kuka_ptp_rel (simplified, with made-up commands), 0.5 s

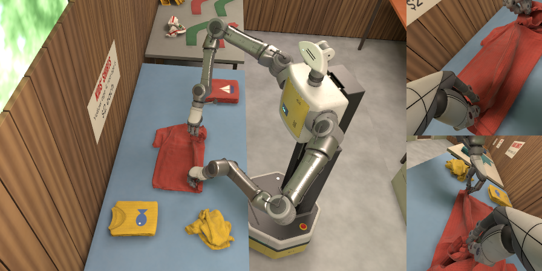R joints 89 71 -131 118 2 -7 82, 535 -218 107, 0 0 -100, 56 83 0, 0, tips 20 54 130, 27 64 136, 7 58 135, -11 54 132. L joints 51 45 -73 110 37 -52 42, 610 68 55, 0 0 -100, -74 67 1, 0, tips 20 -57 129, 27 -66 137, 5 -56 134, -11 -54 131. Torso joints 743. Base. Camera 946 1076 1590, -22 -63 -74, -96 29 4

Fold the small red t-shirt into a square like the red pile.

R: PTP_REL {A1 -6.47, A2 -2.49, A3 5.09, A4 -5.92, A5 1.30, A6 -1.90, A7 1.38}
R: SET_thumb({thumb_x 0.1, thumb_y 0.7, thumb_z -1.6})
R: SET_index({index_x -0.4, index_y -1.0, index_z -0.6})
R: SET_ring({ring_x 0.0, ring_y -1.0, ring_z 0.0})
L: PTP_REL {A1 0.13, A2 -2.33, A3 0.10, A4 -3.88, A5 -0.53, A6 0.46, A7 0.07}
